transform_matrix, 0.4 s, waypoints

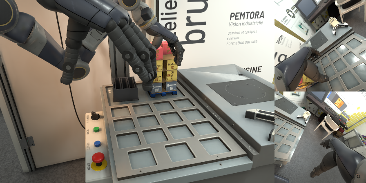R 398 -24 1040, 0 0 -100, 100 0 0, 96, tips 15 -12 123, 21 106 124, 4 106 125, -13 107 122, -28 104 102. L 519 385 922, -1 0 -100, -97 -23 1, 80, tips 15 1 125, 21 -94 126, 4 -95 126, -13 -94 122, -27 -95 107. Base. Camera 458 -308 1157, -5 89 -44, 100 4 -2
right matrix: 0.000 1.000 -0.002 0.398 1.000 0.000 -0.003 -0.024 -0.003 -0.002 -1.000 1.040; gripper: 0.096; thumb: 0.015 -0.012 0.123; index: 0.021 0.106 0.124; middle: 0.004 0.106 0.125; ring: -0.013 0.107 0.122; little: -0.028 0.104 0.102
left matrix: 0.228 -0.974 -0.006 0.519 -0.974 -0.228 0.001 0.385 -0.002 0.006 -1.000 0.922; gripper: 0.080; thumb: 0.015 0.001 0.125; index: 0.021 -0.094 0.126; middle: 0.004 -0.095 0.126; ring: -0.013 -0.094 0.122; little: -0.027 -0.095 0.107
base: 0.000 0.000 0.000

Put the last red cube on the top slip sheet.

right matrix: 0.000 1.000 -0.001 0.399 1.000 0.000 -0.002 -0.023 -0.002 -0.001 -1.000 1.040
left matrix: 0.217 -0.976 -0.001 0.530 -0.976 -0.217 0.002 0.292 -0.002 0.001 -1.000 0.891; little: -0.028 -0.096 0.107
